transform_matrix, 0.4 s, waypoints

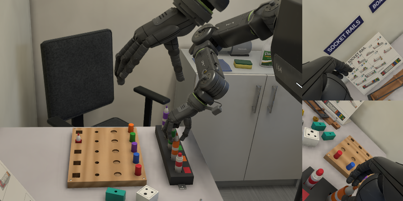R 365 -143 111, 0 1 -100, 100 2 0, 21, tips 13 23 104, 20 56 105, 5 58 105, -8 34 55, -18 33 50. L 528 265 487, 0 0 -100, -100 0 0, 81, tips 13 10 103, 18 -89 104, 3 -90 105, -11 -90 102, -24 -88 86. Base. Camera 621 836 720, -15 -89 -43, -99 13 7
right matrix: -0.016 1.000 0.003 0.365 1.000 0.016 0.005 -0.143 0.005 0.003 -1.000 0.111; gripper: 0.021; thumb: 0.013 0.023 0.104; index: 0.020 0.056 0.105; middle: 0.005 0.058 0.105; ring: -0.008 0.034 0.055; little: -0.018 0.033 0.050
left matrix: 0.000 -1.000 -0.002 0.528 -1.000 0.000 0.000 0.265 0.000 0.002 -1.000 0.487; gripper: 0.081; thumb: 0.013 0.010 0.103; index: 0.018 -0.089 0.104; middle: 0.003 -0.090 0.105; ring: -0.011 -0.090 0.102; little: -0.024 -0.088 0.086
base: 0.000 0.000 0.000

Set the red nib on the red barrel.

right matrix: 0.011 1.000 0.003 0.374 1.000 -0.011 -0.002 -0.148 -0.002 0.003 -1.000 0.163; gripper: 0.022; thumb: 0.013 0.022 0.104; index: 0.020 0.057 0.105; middle: 0.005 0.057 0.106; ring: -0.009 0.034 0.056
left matrix: 0.000 -1.000 -0.003 0.529 -1.000 0.000 -0.001 0.266 0.001 0.003 -1.000 0.486
